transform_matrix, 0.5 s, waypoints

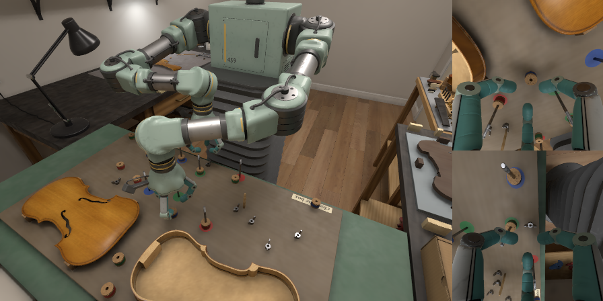R 348 -17 915, 0 0 -100, -82 58 0, 35, tips 0 -25 133, 22 13 132, -22 13 132. L 574 18 887, 0 0 -100, -5 -100 0, 41, tips 0 28 133, 25 -14 133, -25 -14 133. Base. Camera 848 338 1392, -69 -38 -62, -48 88 0
right matrix: -0.577 -0.817 0.003 0.348 -0.817 0.577 0.003 -0.017 -0.004 0.000 -1.000 0.915; gripper: 0.035; thumb: 0.000 -0.025 0.133; index: 0.022 0.013 0.132; middle: -0.022 0.013 0.132
left matrix: 0.999 -0.054 0.000 0.574 -0.054 -0.999 0.001 0.018 0.000 -0.001 -1.000 0.887; gripper: 0.041; thumb: 0.000 0.028 0.133; index: 0.025 -0.014 0.133; middle: -0.025 -0.014 0.133
base: 0.000 0.000 0.000

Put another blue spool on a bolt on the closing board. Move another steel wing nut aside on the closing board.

right matrix: -0.609 -0.793 0.001 0.340 -0.793 0.609 0.003 -0.016 -0.003 0.000 -1.000 0.886; gripper: 0.034
left matrix: 0.998 -0.067 0.001 0.576 -0.067 -0.998 0.001 0.009 0.001 -0.002 -1.000 0.887
